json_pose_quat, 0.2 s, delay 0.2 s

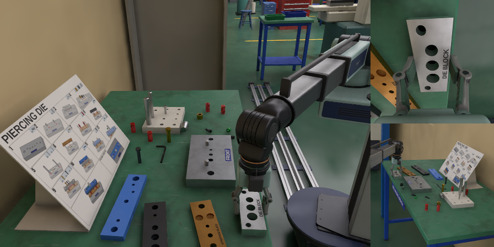R 275 791 22, 0 0 -100, -94 -34 0, 56. Base. Camera 175 1352 556, 39 -80 -46, -91 -42 -4
{"arm": {"position": [0.275, 0.791, 0.022], "rotation": [0.002, 0.818, -0.576, -0.001], "gripper": 0.056}, "base": [0.000, 0.000, 0.000]}

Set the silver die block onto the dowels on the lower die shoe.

{"arm": {"position": [0.317, 0.748, 0.080], "rotation": [0.001, 0.818, -0.576, -0.001], "gripper": 0.043}}
